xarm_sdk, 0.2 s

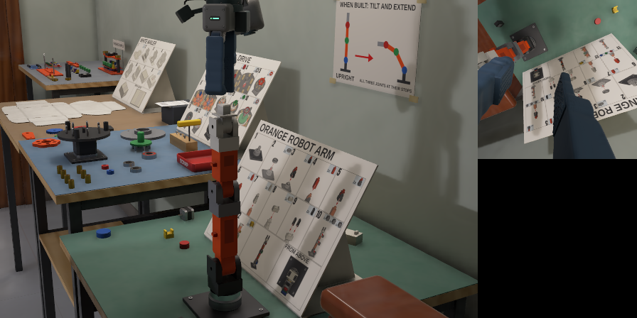R 693 -124 389, 0 -1 -100, 65 76 0, 52. Base. Camera 212 -1135 567, 43 86 -27, 89 -45 0
arm.set_servo_cartesian([692.8, -123.5, 389.2, -179.8, 0.3, 139.5])
arm.set_gripper_position(492)
base.move(0.0, 0.0, 0.0)

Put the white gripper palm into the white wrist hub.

arm.set_servo_cartesian([702.3, -87.8, 356.7, -180.3, 0.2, 155.5])
base.move(-0.1, 0.0, 0.0)
